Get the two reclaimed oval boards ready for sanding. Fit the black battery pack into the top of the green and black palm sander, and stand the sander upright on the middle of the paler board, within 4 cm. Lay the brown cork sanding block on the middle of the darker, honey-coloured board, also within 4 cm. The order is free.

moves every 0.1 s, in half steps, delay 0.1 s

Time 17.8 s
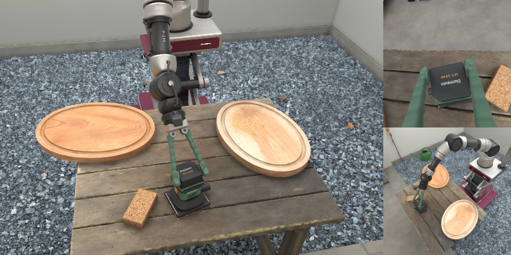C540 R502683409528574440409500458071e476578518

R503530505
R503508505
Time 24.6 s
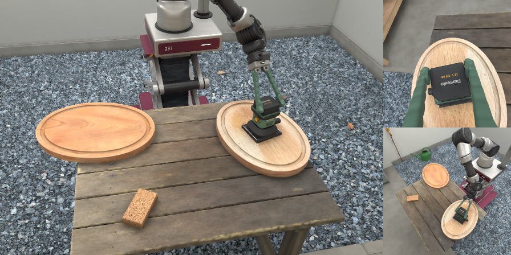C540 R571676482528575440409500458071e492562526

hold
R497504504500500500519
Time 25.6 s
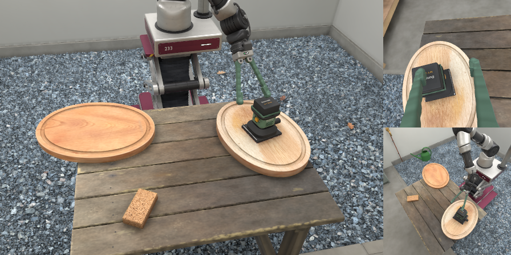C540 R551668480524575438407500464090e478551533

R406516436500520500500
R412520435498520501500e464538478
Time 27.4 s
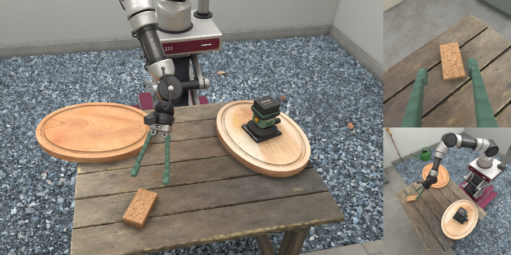C540 R469694414478573436405500532083e459585519

R491520482497504499500
R495510496
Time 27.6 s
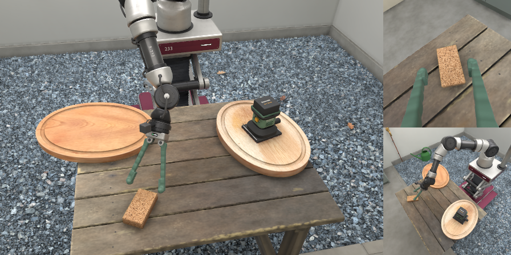C540 R468697411477573436406500534083e460588518

R499502503
R501498506500500500500
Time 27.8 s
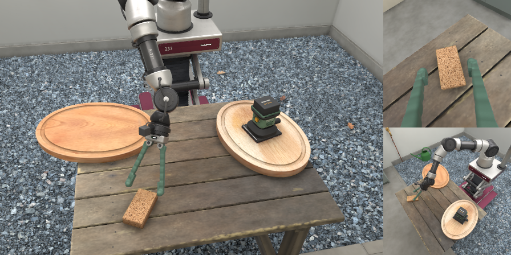C540 R468697411477573436406500534083e460589518

hold
hold
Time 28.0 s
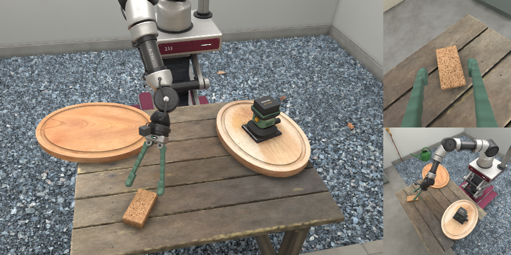C540 R468697411477573436406500534083e460589518

R494512497
R488526486500498500500
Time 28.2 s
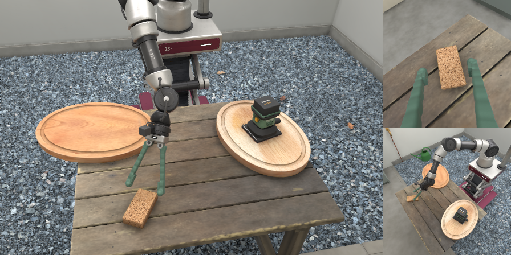C540 R468697410477573436406500534083e460589518

R486536478500496500500
R485538476
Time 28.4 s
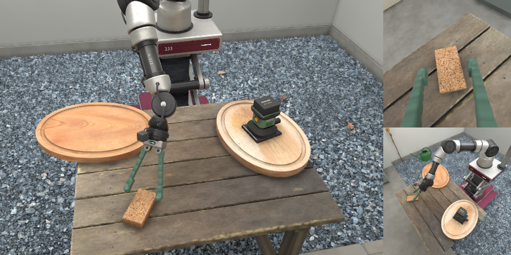C540 R466701408478574436406500533083e460592517

R488534477498498501500e513590486
R490528480e514586488
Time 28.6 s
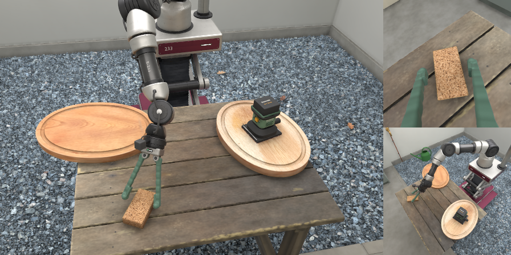C540 R465705404478574436405500532083e461598515

R490518489e516570492
R497508495e521554493
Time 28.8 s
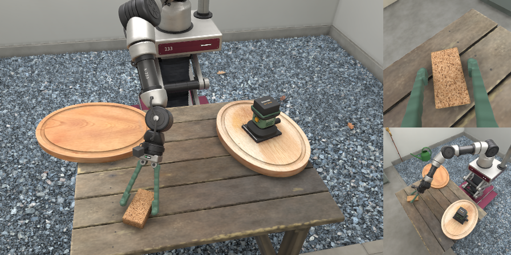C540 R464709402478573436405500532083e461604515

R498504501
hold
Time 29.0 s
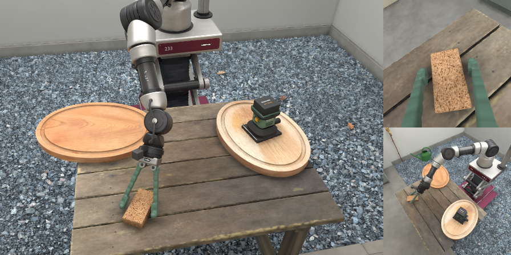C540 R463710400478573436405500532083e462606514

R500498509500500500500
R501496511500500500460
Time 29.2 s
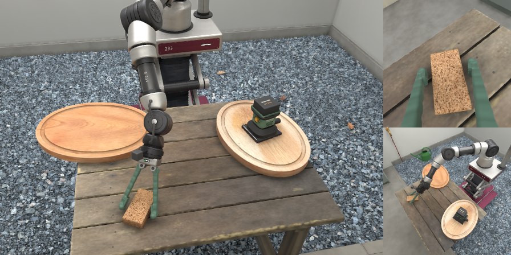C540 R463710400478573436405500532083e462607514

R500496509500500500460
R502496508500500500460
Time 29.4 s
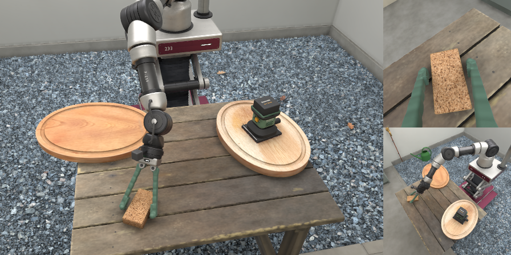C540 R463710400478574436405500532069e462607514

R502498508498500501490
R502496508498500501490
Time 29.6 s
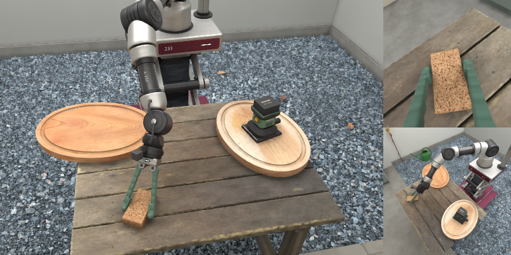C540 R463710400478574436405500532064e462607514

R500496509500500500490
hold
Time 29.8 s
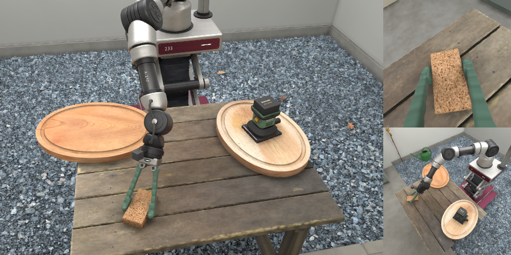C540 R463710400478573436405500532064e463607514

hold
hold
hold
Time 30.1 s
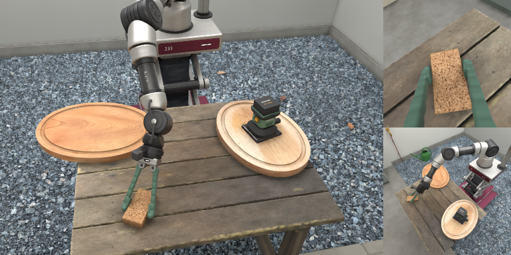C540 R463710400478574436405500532064e462607514

hold
R496478518
R490460528
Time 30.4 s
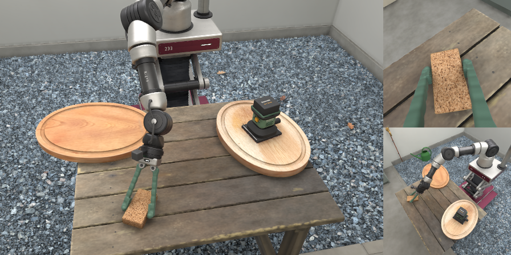C540 R463710400478574436405500532064e462607514

R476442549
R464440569e460444519
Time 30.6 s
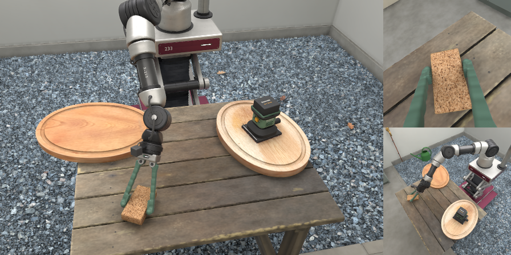C540 R462706402478573436405500532064e461601515

R453450583500502500500
R447466593
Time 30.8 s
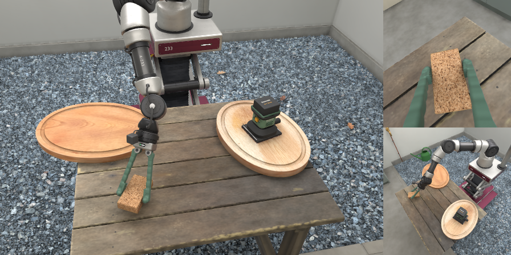C540 R459699409478573435405500531064e455591518

R445482598500502500500
R444492599502504499500e439484534
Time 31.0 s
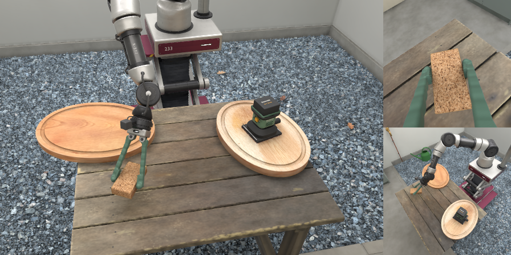C540 R452694421478573435405500532064e444581526

R442498600e441494533
R442500600502502499500
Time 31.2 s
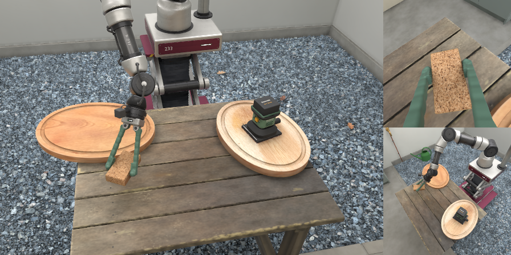C540 R447694429477573435406500533064e439580529

R444500599500502500500
R444500599500504500500
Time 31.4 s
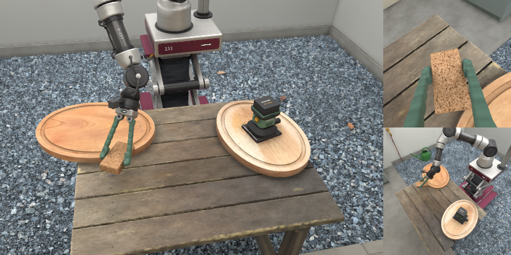C540 R441694440477573436406500534064e431577535

R445500598
R444498597
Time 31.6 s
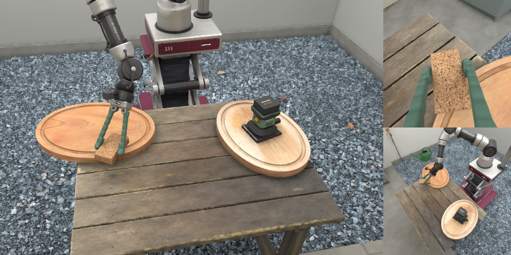C540 R435694450476573436406500535064e424575541

R443498598502502499500e452502550
R446500596
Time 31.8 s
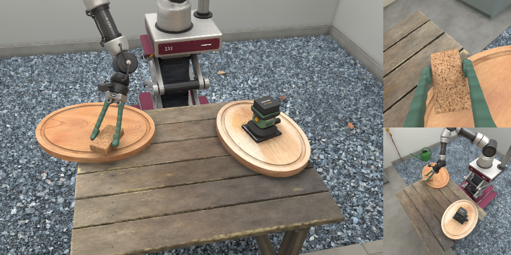C540 R429694461476573436406500535064e417573549

R450506589500502500500
R456514579e449532549
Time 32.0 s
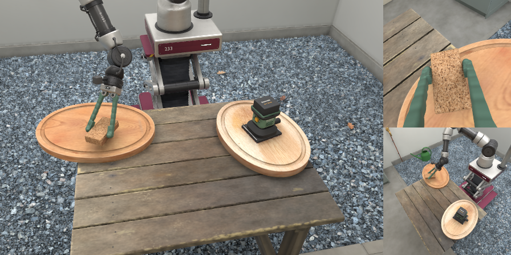C540 R423694471476573436407500536064e411573557

R464522561e447554546
R472526546e459554533
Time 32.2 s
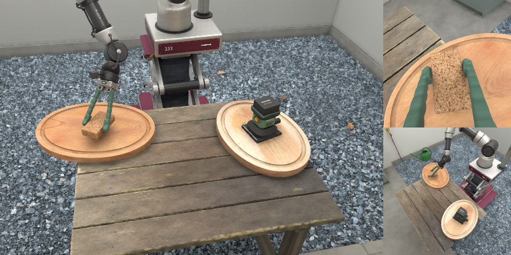C540 R418695480475573436407500537064e404575565

R483526532e473552517
R491522518e480550506
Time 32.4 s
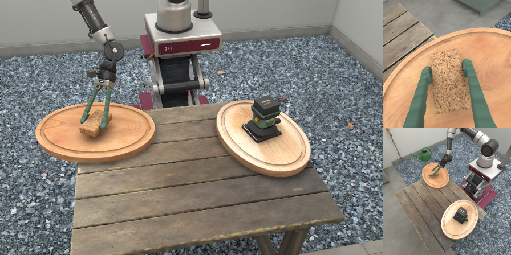C540 R415698485475573437407500537064e398580571

R496518509e491542491
R497514504e498532483
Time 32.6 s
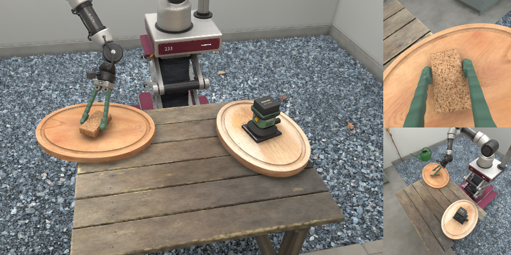C540 R414701487475573437407500537064e394587576

Re504522478
R499502503
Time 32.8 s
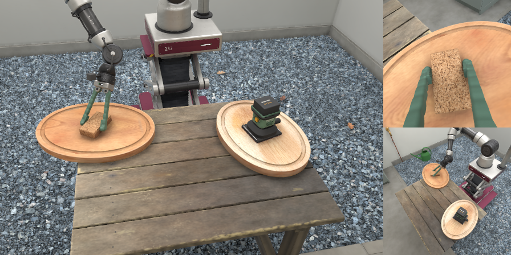C540 R414703487475573436407500536064e393589576

hold
hold
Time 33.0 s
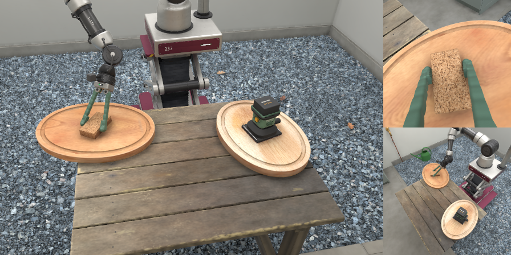C540 R414703487475573436407500536064e393589577

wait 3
R498500501
hold
hold
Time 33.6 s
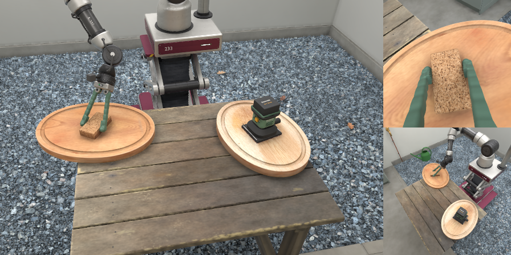C540 R414703487475573437407500536064e393589576

hold
R499502503
R499506503e503522480
R501498502e509504475
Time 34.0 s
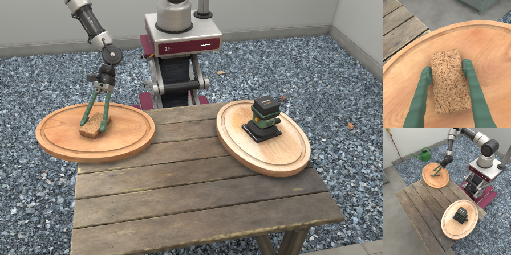C540 R414703487475573437407500536064e393589576

R499498503
hold
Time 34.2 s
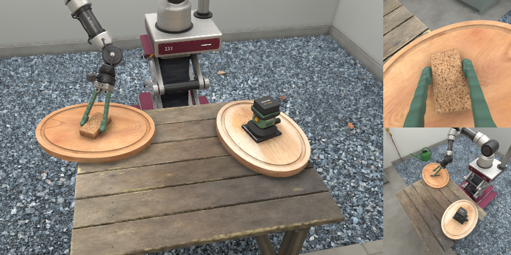C540 R414703487475573437407500537064e393589576

hold
hold
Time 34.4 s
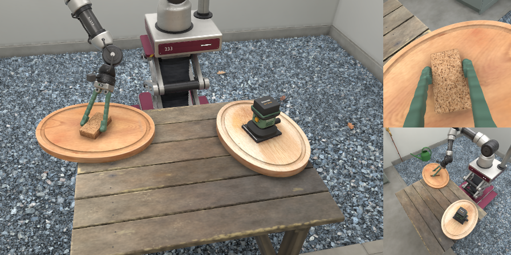C540 R414703487475573437407500536064e393588576

hold
R499498503500500500526
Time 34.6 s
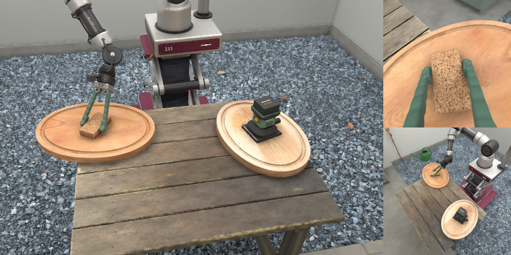C540 R414703487475573436407500536064e393588576

hold
hold
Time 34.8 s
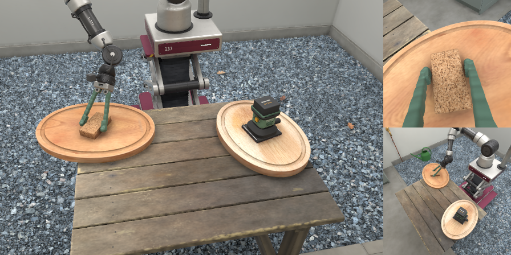C540 R414703487475573437407500536081e393588576

hold
hold
R503488510
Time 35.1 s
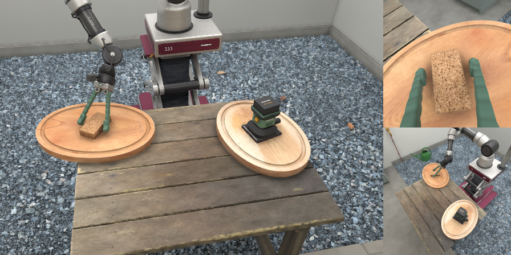C540 R414703487475573437407500536090e393588576

R507472521
R511452535
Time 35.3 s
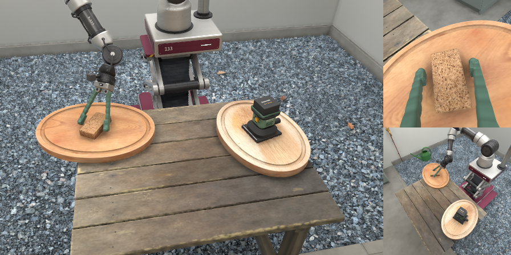C540 R414702488475573437407500536090e394587577

R517434545e512450514
R518428552e505458531
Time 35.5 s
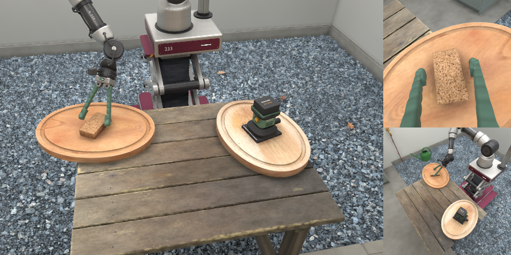C540 R416697491475573437407500536090e394582579

R517432550e509456529
R514444540
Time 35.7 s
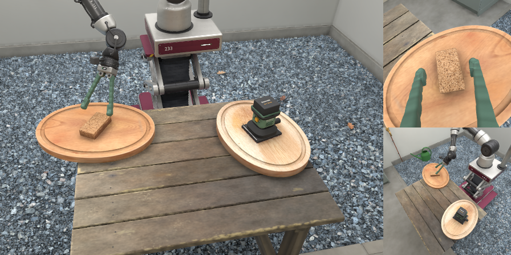C540 R418689497475573437407500537090e394577586

R510458528
R505478518
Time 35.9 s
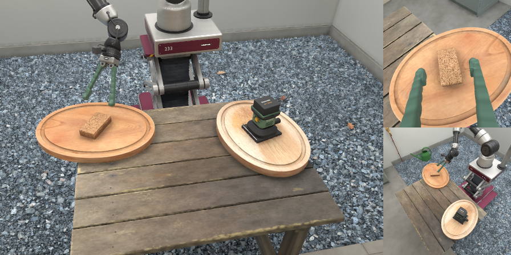C540 R420682501475573437407500536090e395571591

R502492508
hold
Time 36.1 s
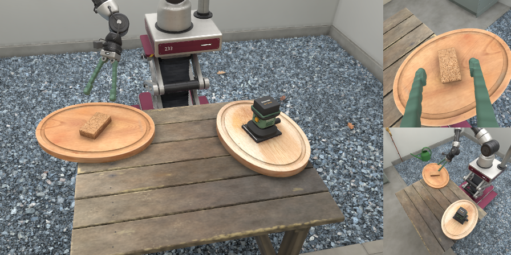C540 R420680503475573437407500537090e396568593

hold
hold
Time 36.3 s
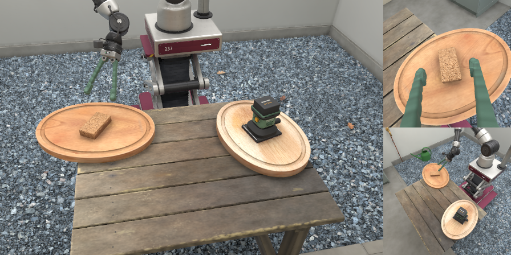C540 R421680503475573437407500537090e396568593

hold
hold
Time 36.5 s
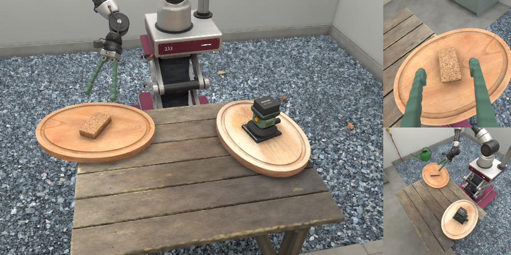C540 R420680503475573437407500536090e396568593

hold
hold
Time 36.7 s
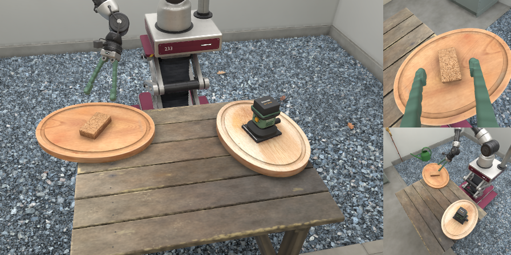C540 R420680503475573437407500536090e396568593

hold
hold
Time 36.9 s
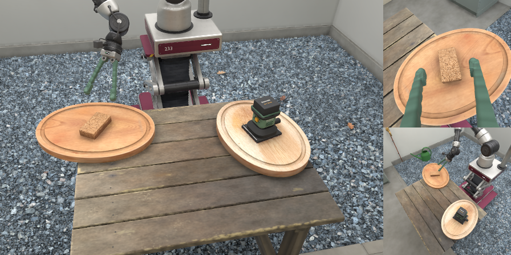C540 R420680503475573437407500536090e396568593

done
